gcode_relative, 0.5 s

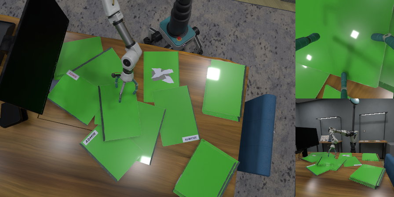R 329 -778 39, 23 -41 -88, -52 71 -47, 127, tips 0 -69 200, 61 38 199, -60 32 199. Base. Camera 727 -886 1418, -20 15 -97, 59 81 1

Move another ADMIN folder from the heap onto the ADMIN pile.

G91 G1 X-37.3 Y53.5 Z1.9 A0.0 B0.2 C-0.6 S127.1
M100 (index) -1.0 -4.1 0.1
M100 (middle) -0.1 1.1 -0.4
